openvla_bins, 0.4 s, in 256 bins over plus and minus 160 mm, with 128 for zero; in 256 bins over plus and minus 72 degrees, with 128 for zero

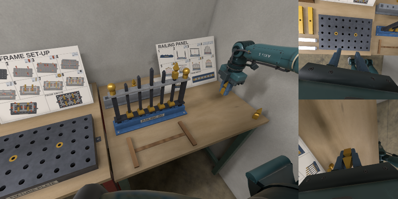R 368 -41 683, 0 74 67, 29 64 -71, 20. L -377 72 274, -7 47 88, 98 -13 14, 43. Base. Head -21 42. Camera 569, 0 -74 -67

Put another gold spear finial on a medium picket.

68 116 88 128 128 127 1 128 128 128 128 128 128 99 128 128 128 128 128
